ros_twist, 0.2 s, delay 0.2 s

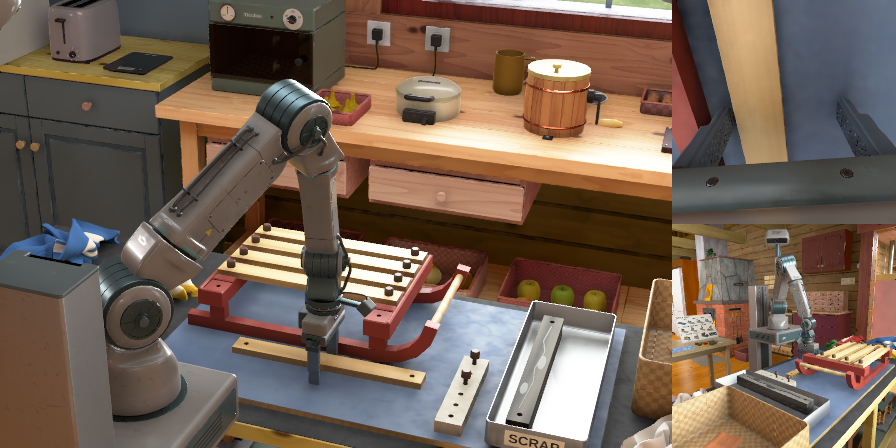R 447 -170 27, 0 0 -100, -100 -3 0, 90. Base. Camera -1158 -787 1117, 85 32 -42, 35 -94 1

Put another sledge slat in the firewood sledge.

twist: {linear: {x: 0.000, y: 0.002, z: -0.001}, angular: {x: 0.00, y: 0.00, z: 0.00}}
gripper: {position: 0.050}
cmd_vel: {linear: {x: 0.000, y: 0.000}, angular: {z: 0.00}}
